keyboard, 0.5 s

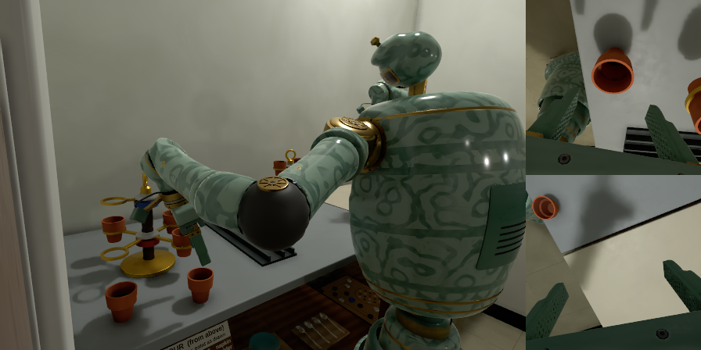R 466 90 1202, 0 100 1, -50 -1 87, 110. L -127 290 589, 29 95 14, -43 0 90, 78. Base. Camera 408, 1 20 98, 100 -4 0

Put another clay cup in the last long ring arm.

L> a2 f16 s3 e1 l1
